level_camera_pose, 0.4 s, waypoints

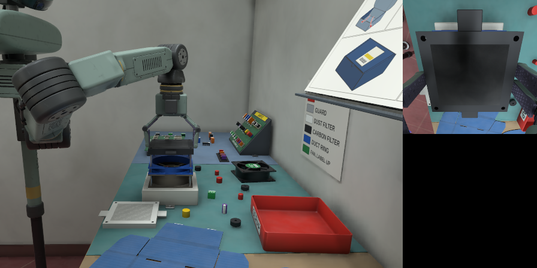R -77 220 857, 1 100 -1, 100 -1 7, 119. Base. Camera 366, 1 21 98, 100 -3 0
R481555464501600499600499507119 B500500500

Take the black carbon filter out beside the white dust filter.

R481548464500600500600500507110
